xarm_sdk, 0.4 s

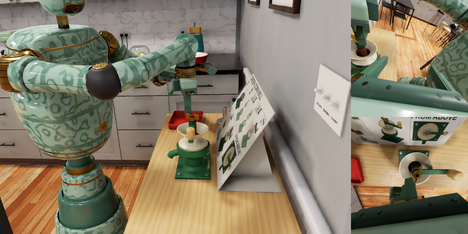R 510 -20 210, 1 1 -100, 45 -89 0, 0. L 366 60 259, -17 -86 -48, -98 8 19, 110. Base. Camera 770 -879 567, -31 87 -39, 95 31 -5
right.set_servo_cartesian([510.0, -19.5, 210.3, -179.8, -0.6, 26.6])
right.set_gripper_position(0)
left.set_servo_cartesian([366.2, 60.4, 259.2, 158.0, -59.0, -75.6])
left.set_gripper_position(850)
base.move(0.0, 0.0, 0.0)

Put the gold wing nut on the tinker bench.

right.set_servo_cartesian([505.2, -25.5, 209.8, -179.6, -0.3, 26.5])
right.set_gripper_position(2)
left.set_servo_cartesian([366.7, 60.1, 259.0, 158.0, -59.0, -75.7])
base.move(0.0, -0.1, 0.0)
